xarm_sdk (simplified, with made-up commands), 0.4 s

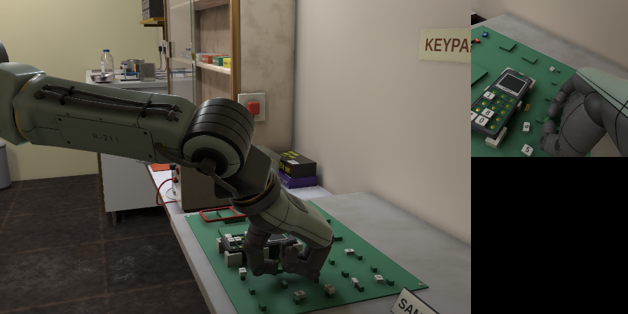R 505 -6 8, -12 23 -97, 97 22 -7, 0, tips 23 42 129, 25 68 131, 8 52 82, -13 48 73. Base. Camera 397 -592 342, 7 96 -26, 100 -8 -1
arm.set_servo_cartesian([505.1, -6.0, 7.6, -176.0, -14.3, 101.5])
arm.set_gripper_position(0)
arm.move_thumb(22.5, 41.9, 128.6)
arm.move_index(25.0, 68.3, 130.6)
arm.move_middle(8.3, 51.5, 82.2)
arm.move_ring(-13.5, 48.4, 73.2)
base.move(0.0, 0.0, 0.0)

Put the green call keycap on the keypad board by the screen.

arm.set_servo_cartesian([505.1, -6.0, 11.6, -176.0, -14.3, 101.5])
arm.set_gripper_position(1)
arm.move_thumb(23.0, 45.2, 127.3)
arm.move_index(25.0, 64.4, 128.7)
arm.move_middle(8.3, 52.7, 77.8)
arm.move_ring(-13.5, 50.3, 69.2)
